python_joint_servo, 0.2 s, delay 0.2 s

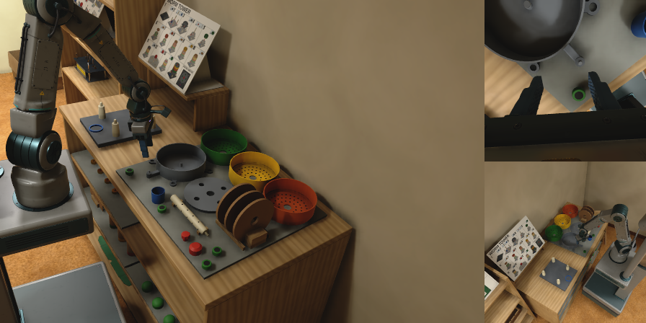R joints -48 14 -33 136 6 26 41, 406 89 113, 13 -6 -99, -50 -87 -1, 59. Torso joints 447. Camera 21 -1099 942, 45 69 -57, 87 -48 11
arm.servo_j([-0.846, 0.249, -0.584, 2.372, 0.099, 0.457, 0.722])
arm.gripper.move(0.059)
torso.move(0.447)

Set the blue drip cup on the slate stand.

arm.servo_j([-0.448, 0.291, -0.527, 2.406, 0.280, 0.455, 0.346])
